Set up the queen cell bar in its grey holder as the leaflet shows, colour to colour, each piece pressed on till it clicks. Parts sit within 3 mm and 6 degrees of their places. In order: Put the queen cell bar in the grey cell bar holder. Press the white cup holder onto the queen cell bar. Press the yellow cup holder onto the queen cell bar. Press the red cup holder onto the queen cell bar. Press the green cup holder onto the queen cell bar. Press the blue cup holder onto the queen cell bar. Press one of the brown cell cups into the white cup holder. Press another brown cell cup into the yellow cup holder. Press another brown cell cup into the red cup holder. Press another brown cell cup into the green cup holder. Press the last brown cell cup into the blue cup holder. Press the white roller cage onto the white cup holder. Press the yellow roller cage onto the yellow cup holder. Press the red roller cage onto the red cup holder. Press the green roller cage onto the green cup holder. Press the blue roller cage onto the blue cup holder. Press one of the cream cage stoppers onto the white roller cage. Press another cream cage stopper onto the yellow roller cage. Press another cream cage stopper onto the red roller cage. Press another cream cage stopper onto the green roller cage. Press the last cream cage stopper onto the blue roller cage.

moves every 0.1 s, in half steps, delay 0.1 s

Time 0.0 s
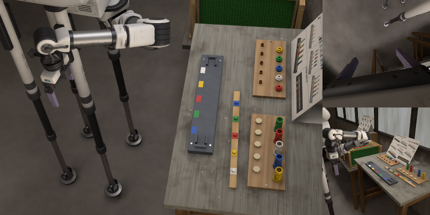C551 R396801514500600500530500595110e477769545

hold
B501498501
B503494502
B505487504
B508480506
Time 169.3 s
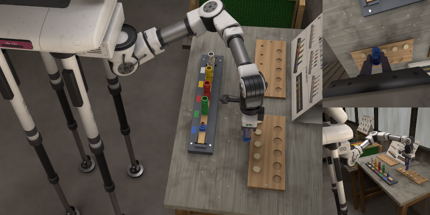C551 R543834491501600500516500599024e524780582

R406502558e482508568
R409502559e487526564
R414506555e484522558
R421508549
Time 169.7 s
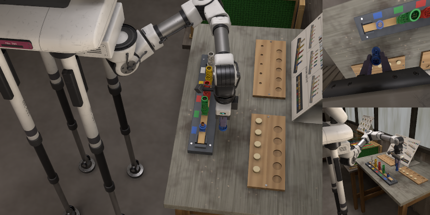C551 R525834504501600500516500599024e520783595

R442512536
R464512523
R483510511
hold
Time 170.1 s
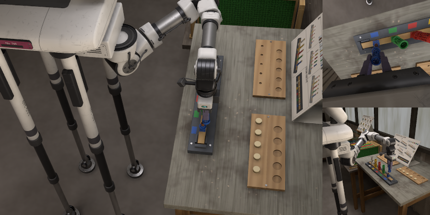C551 R514836510501600500515500599024e518783600

R498502501
hold
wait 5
R496502501
R493506501
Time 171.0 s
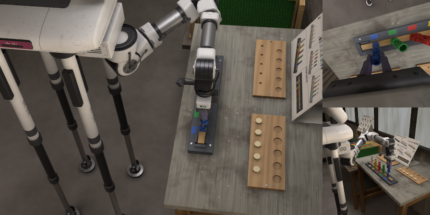C551 R514837511500600500516500599024e518783601

R493510501
R494512502
R496514501
R500516500
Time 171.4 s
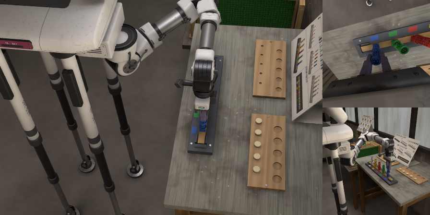C551 R512839511500600500516500599024e518784601

R500514500
R500512500
R500510500
R500510500
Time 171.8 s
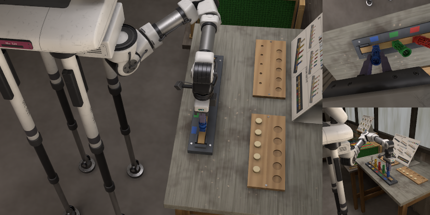C551 R512842511500600500515500599024e518785601

R500510500
R500512500
R500512500
R500512500
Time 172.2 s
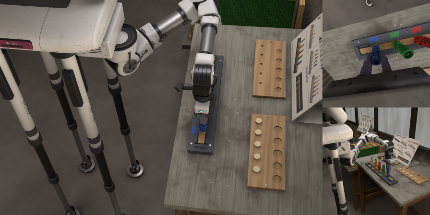C551 R512844511500600500515500599024e519786601

R500516500
R500520500
hold
hold
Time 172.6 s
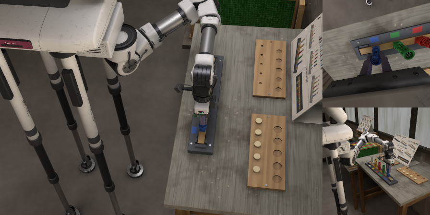C551 R512845511501600500515500599024e519787601

R500508500
R500500500
R500496500
R500492500
hold
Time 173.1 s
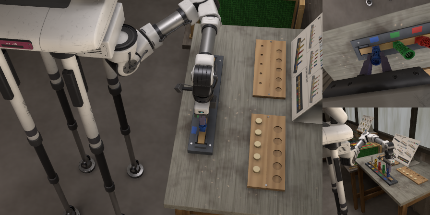C551 R512844511500600500515500599024e519787601

hold
hold
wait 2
R500504500
R500506500500500500513
